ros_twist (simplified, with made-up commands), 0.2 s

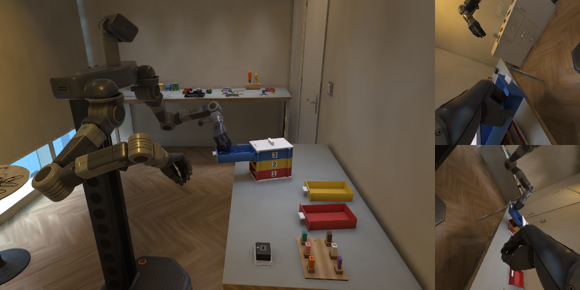R 359 -308 1093, 42 13 -90, -4 99 13, 0, tips 15 42 124, 21 51 126, 5 50 125, -12 51 122, -28 53 109. L 449 238 989, 40 -13 -91, 8 99 -10, 0, tips 15 -40 123, 21 -53 126, 3 -50 124, -13 -47 121, -27 -49 109. Base. Camera 612 -1179 1570, -13 92 -36, 99 12 -4

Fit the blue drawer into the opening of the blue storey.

right_twist: {linear: {x: 0.000, y: 0.000, z: 0.000}, angular: {x: 0.00, y: 0.00, z: 0.00}}
right_gripper: {position: 0.000}
right_thumb: {thumb_x: 0.000, thumb_y: 0.000, thumb_z: 0.000}
right_index: {index_x: 0.000, index_y: 0.000, index_z: 0.000}
right_middle: {middle_x: 0.000, middle_y: 0.000, middle_z: 0.000}
right_ring: {ring_x: 0.000, ring_y: 0.000, ring_z: 0.000}
right_little: {little_x: 0.000, little_y: 0.000, little_z: 0.000}
left_twist: {linear: {x: 0.003, y: -0.005, z: 0.001}, angular: {x: 0.01, y: 0.01, z: 0.09}}
left_gripper: {position: 0.000}
left_thumb: {thumb_x: 0.000, thumb_y: 0.000, thumb_z: 0.000}
left_index: {index_x: 0.000, index_y: 0.000, index_z: 0.000}
left_middle: {middle_x: 0.000, middle_y: 0.000, middle_z: 0.000}
left_ring: {ring_x: 0.000, ring_y: 0.000, ring_z: 0.000}
left_little: {little_x: 0.000, little_y: 0.000, little_z: 0.000}
cmd_vel: {linear: {x: 0.000, y: 0.000}, angular: {z: 0.00}}
